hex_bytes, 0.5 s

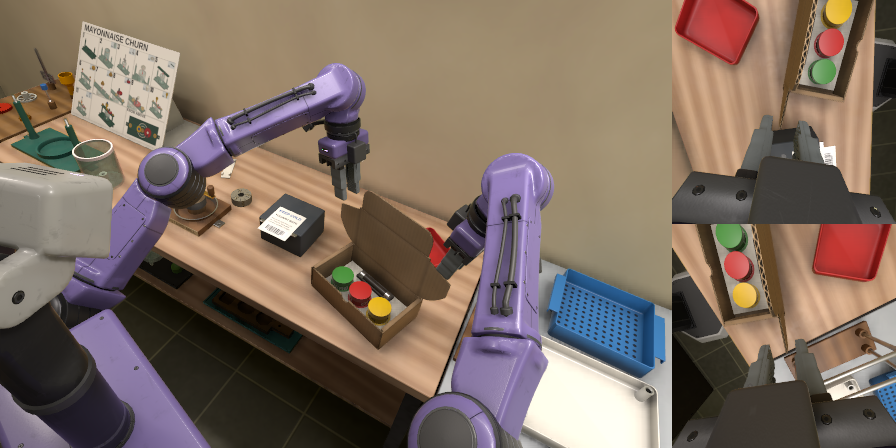R 238 521 460, -14 98 15, 74 0 68, 26. L 57 521 659, 14 98 -15, -74 0 -67, 26. Base. Camera 721, 4 69 73, 100 -6 0

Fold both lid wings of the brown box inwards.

7FC7F99737FB80181CB8C8027F49757F6804809B82800800800
